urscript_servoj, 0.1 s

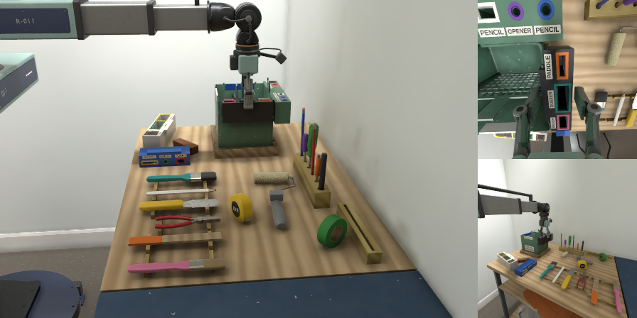R joints 2 90 157 118 0 -90 -2, 785 -32 174, 0 -1 -100, 0 -100 1, 55. Torso joints 691. Base. Camera 644 -1292 560, 8 91 -41, 100 -9 0
servoj([0.0413, 1.5718, 0.157, 0.118, -0.0054, -1.5701, -0.0416])
rq_move(110)
set_torso([0.691])
set_base([0.000, 0.000, 0.0000])

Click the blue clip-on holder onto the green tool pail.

servoj([0.0414, 1.5882, 0.156, 0.118, -0.0052, -1.5864, -0.0417])
